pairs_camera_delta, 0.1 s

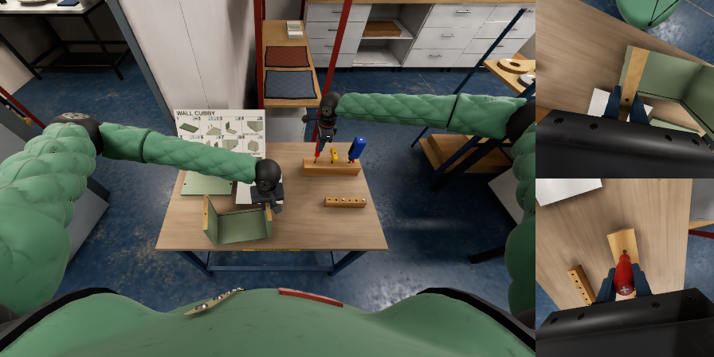R 233 -146 918, 0 58 82, 1 -82 58, 27. L -2 106 781, 1 58 81, -99 12 -8, 16. Base. Head 0 54. Camera 857, 0 -57 -82

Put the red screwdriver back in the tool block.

R: position x=+0 y=+13 z=+20 rotation rx=+0.1 ry=+0.0 rz=+0.0 grip=-27 | L: position x=+0 y=-1 z=-1 rotation rx=+0.0 ry=-0.1 rz=+0.0 grip=-16 | base forward=+0 left=+0 turn_left=+0.0
